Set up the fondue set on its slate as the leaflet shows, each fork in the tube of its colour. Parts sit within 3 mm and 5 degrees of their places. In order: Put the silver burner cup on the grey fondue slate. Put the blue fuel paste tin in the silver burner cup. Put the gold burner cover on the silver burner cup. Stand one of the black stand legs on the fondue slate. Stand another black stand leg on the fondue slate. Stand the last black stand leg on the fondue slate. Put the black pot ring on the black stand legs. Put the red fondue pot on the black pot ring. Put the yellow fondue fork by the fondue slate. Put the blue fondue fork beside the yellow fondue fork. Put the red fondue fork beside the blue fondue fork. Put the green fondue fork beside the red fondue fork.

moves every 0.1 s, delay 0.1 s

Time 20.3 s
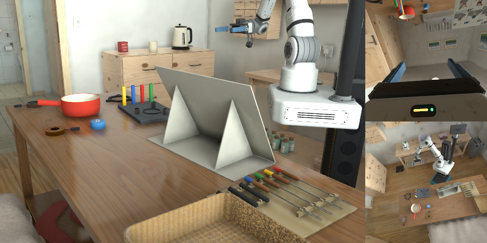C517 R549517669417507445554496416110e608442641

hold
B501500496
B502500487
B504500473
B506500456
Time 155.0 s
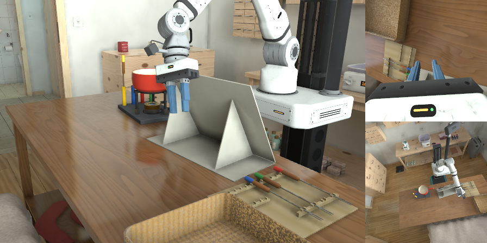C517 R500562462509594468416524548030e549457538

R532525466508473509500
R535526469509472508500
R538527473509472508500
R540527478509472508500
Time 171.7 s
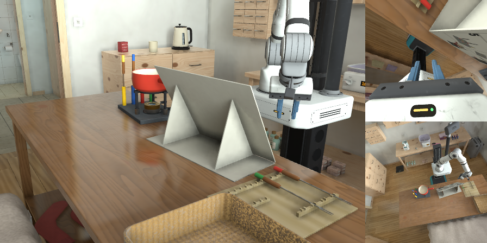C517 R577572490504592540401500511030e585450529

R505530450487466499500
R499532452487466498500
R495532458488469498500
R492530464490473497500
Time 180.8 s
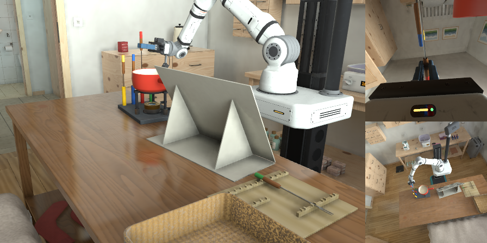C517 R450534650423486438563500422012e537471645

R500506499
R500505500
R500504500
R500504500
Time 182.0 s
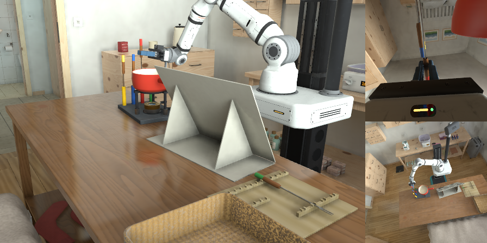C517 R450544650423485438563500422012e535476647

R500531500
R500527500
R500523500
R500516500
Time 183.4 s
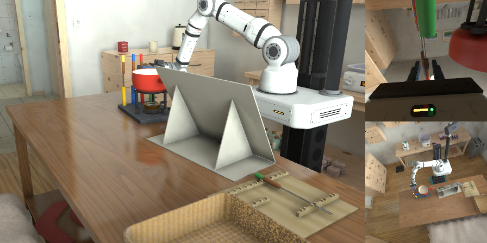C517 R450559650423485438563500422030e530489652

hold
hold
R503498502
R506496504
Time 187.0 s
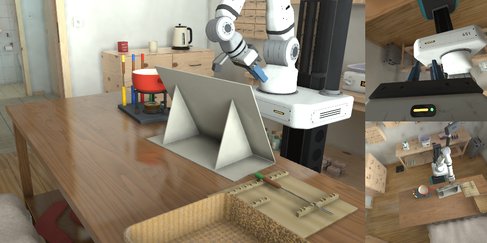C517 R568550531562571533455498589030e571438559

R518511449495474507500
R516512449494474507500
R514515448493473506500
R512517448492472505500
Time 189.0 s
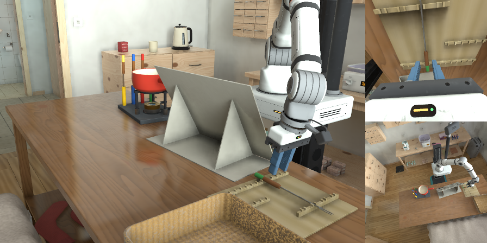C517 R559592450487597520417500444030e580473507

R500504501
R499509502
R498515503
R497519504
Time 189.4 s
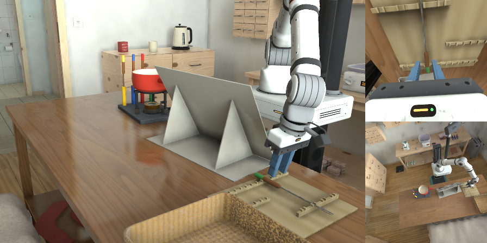C517 R559596451486597520417500444030e580475506

R497520504
R498518502
R499513501
R500508501
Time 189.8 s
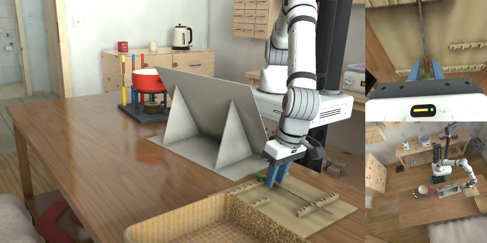C517 R558603452486597520417500444030e579478504

R500503501
hold
R500500500
hold
R500500500500500500470
hold
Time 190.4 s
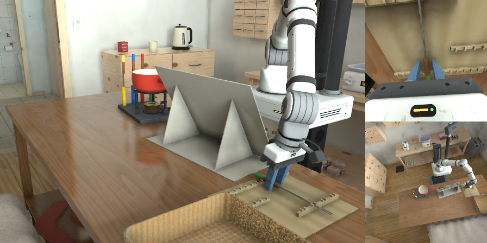C517 R558605452486597520417500444030e579480503

hold
hold
hold
hold
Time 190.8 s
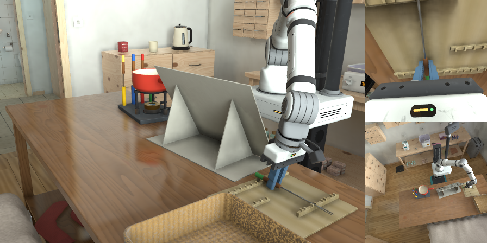C517 R558605452486597520417500444012e579480503

R500499500
R500497500
R501493500
R503484500499501500500
R505475499499502499500
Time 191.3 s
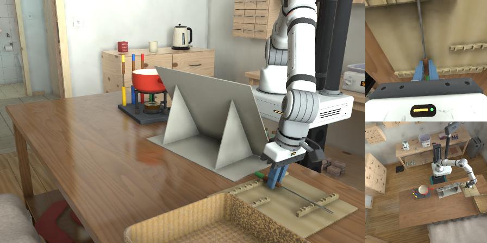C517 R558603452487597520417500444012e579477505

R509465499498505498500
R513458498497508497500
R516451501496511496500
R516448505496513494500
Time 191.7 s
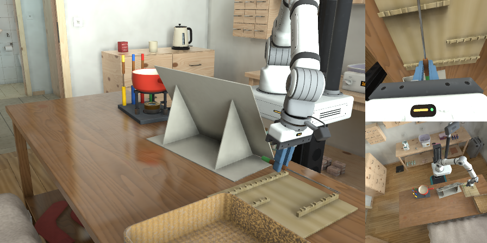C517 R561589452490598518413500450012e581470510

R512447511496516493500
R507448516497518492500
R502450523498519492500
R498453529499521491500
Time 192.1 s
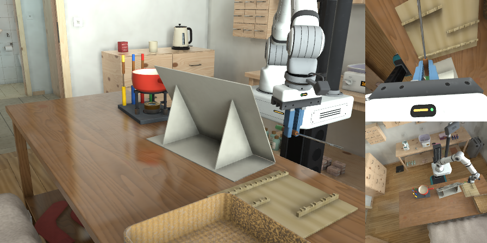C517 R567567456502599512405506471012e582455523

R493457534500522490500
R489461537501523490500
R486465540502523490500
R484469542502524490500
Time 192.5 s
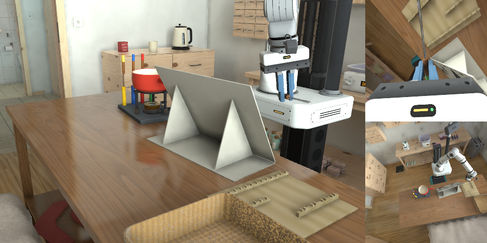C517 R564546472521598506402521507012e579441546

R482472543502525490500
R480475544502525490500
R479478545501526490500
R478480546501527490500
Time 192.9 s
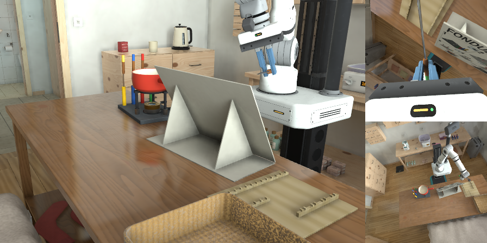C517 R557534491536593497416534542012e579435564

R478481546501528489500
R477483545500528489500
R475486545500529490500
R474487546499530490500
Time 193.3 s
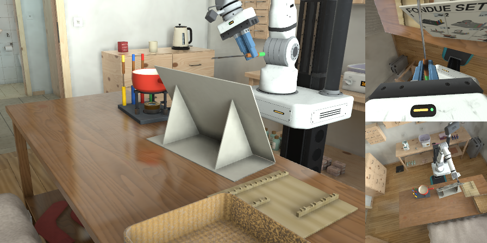C517 R547526510546586478447546571012e583431579

R474488546498531490500
R473489546498532490500
R472491546497532489500
R471492546496533489500
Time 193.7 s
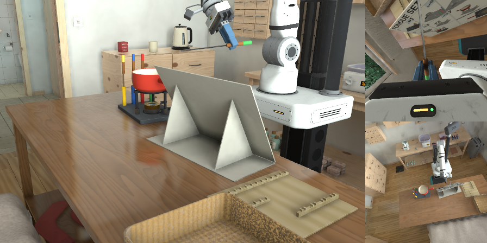C517 R537521530543578454493554584012e588431586

R470493546495533490500
R470493547495532490500
R470495548494531490500
R469496548492530490500
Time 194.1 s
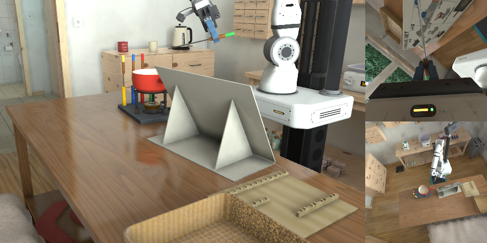C517 R526518548528569433535558574012e590430588

R469497549491529490500
R469497549491528490500
R469498550490526491500
R469499550489524492500
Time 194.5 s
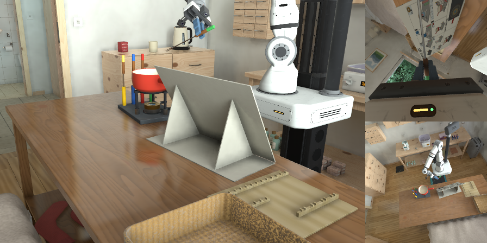C517 R512516571501554416573557538012e582431594

R469500551488523493500
R469500551487522494500
R470501551487520495500
R470502551487518495500
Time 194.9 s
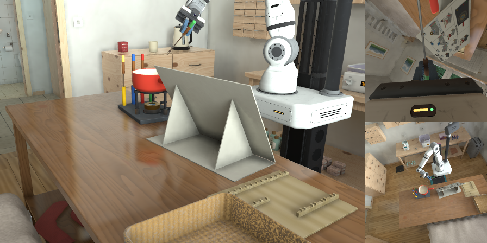C517 R501515590479541411584553505012e574433602

R470503551487517496500
R470504552486517497500
R471506552485516497500
R471507552485515498500
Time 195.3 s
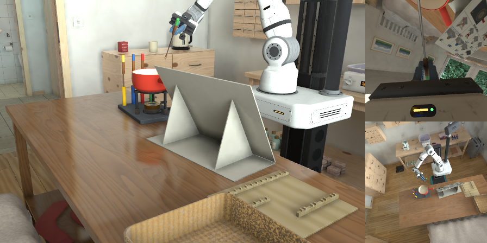C517 R487516615456522413584545469012e562441620

R470508551485514499500
R470509551484514499500
R469512550481514499500
R470515548479513499500
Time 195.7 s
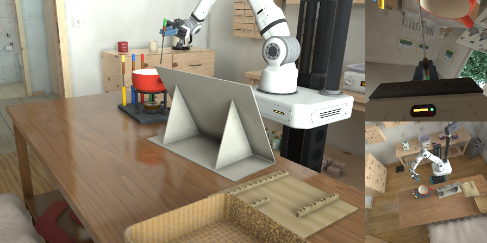C517 R475519637439504421576533443012e553453636

R471519542478512498500
R473522535477511498500
R479524524480508498500
R485523514486505498500
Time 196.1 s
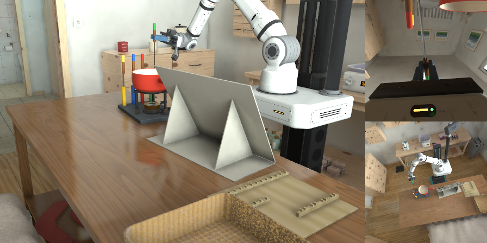C517 R464527654427482434565509425012e544468647

R491518506492503499500
R496512501
R499506500
R500502500500500499500
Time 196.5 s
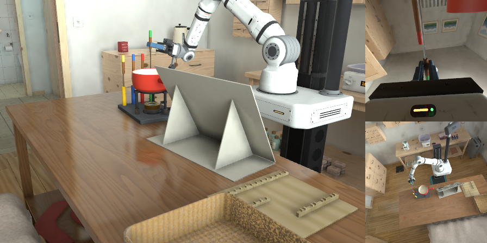C517 R461534656424476439563501422012e541473650

hold
hold
R500502499
R500503499
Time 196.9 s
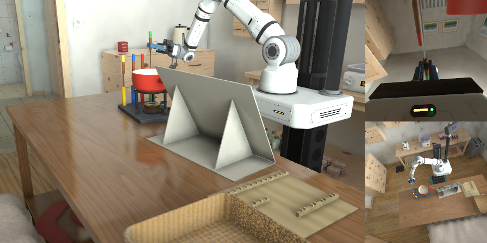C517 R461534656424476439563500422012e541473650

R500506499
R499507499
R499507500
R500505500
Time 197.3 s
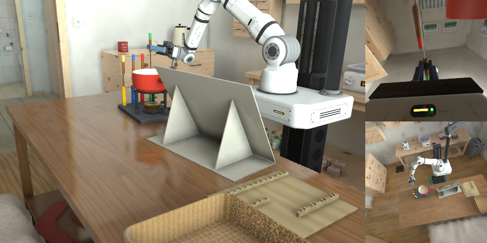C517 R460537656424476439563500422012e540475651

R501503500
hold
hold
hold
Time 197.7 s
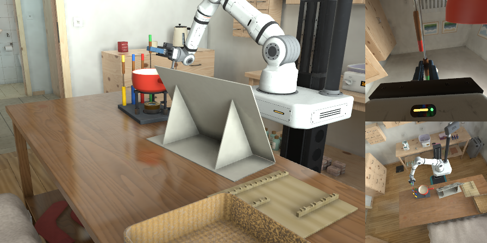C517 R461538656424476439563500422012e539475651

R500504500
R500510500
R500519500
R500525500
R500529500
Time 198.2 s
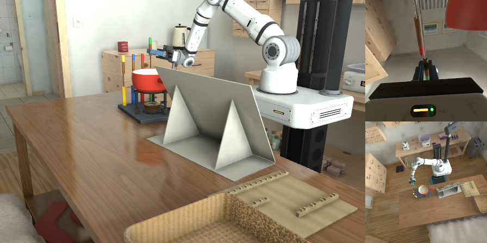C517 R461543656424476439563500422012e537480653

R500530500
R500528500
R500524500
R500516500
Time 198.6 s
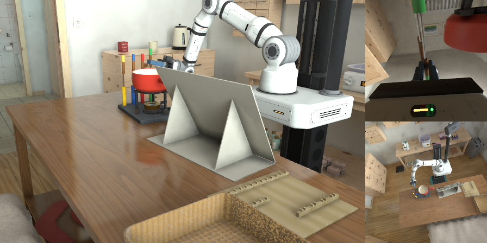C517 R461556656424476439563500422012e534489657

R500508500
hold
hold
R500501500500500499518
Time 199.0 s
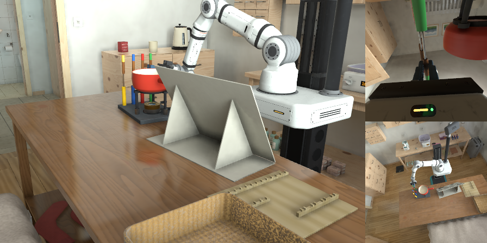C517 R461559656424476439563500422012e534491657

hold
hold
hold
R500499500
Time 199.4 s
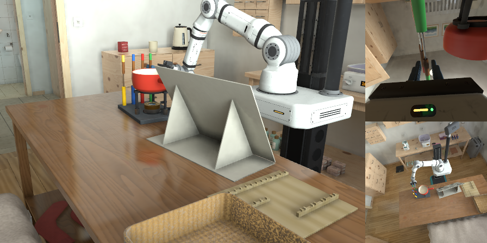C517 R461559656424477439563499422030e534491658

R502497502
R505495504500500501500
R510491508501500500500
R513487511502500498500
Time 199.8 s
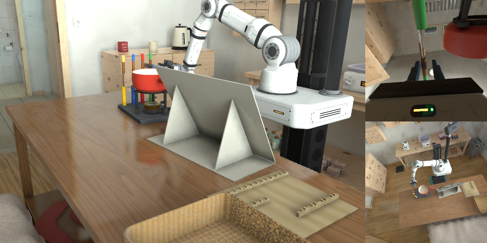C517 R462558657424476439563500422030e536489658

R517481514505500494500
R519476516508500490500
R522473518512499485500
R523473519515500482500
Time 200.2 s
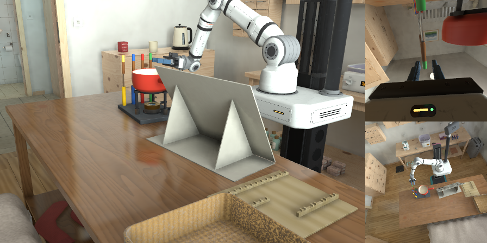C517 R470549663422491438563500422030e547475656

R523478518516500481500
R520484516514500483500
R513491512510500487500
R507497507507500492500
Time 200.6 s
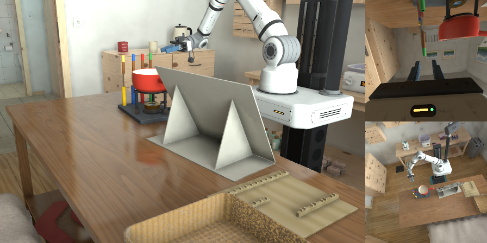C517 R479541671424524439563500422030e558460649

R503500503504500496500
hold
hold
hold
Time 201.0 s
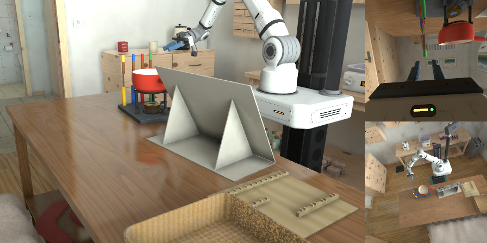C517 R480541672426531441563500422030e558459648

hold
hold
R499500499
hold
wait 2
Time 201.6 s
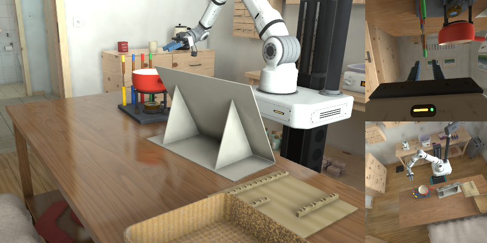C517 R480541672426531441563500422030e558459648

hold
hold
hold
hold
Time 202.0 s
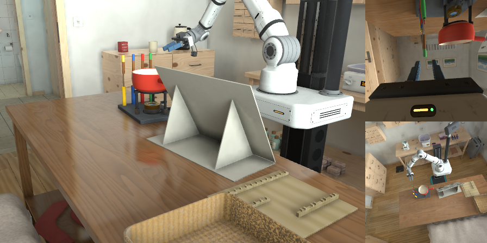C517 R480541672426531441563500422030e558459648

hold
hold
hold
hold
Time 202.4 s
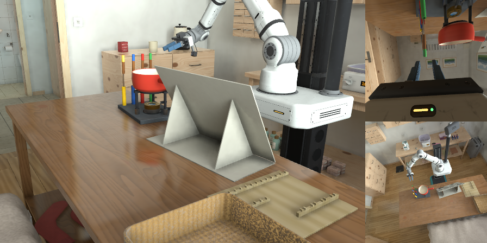C517 R480541672426531441563500422030e558459648

done
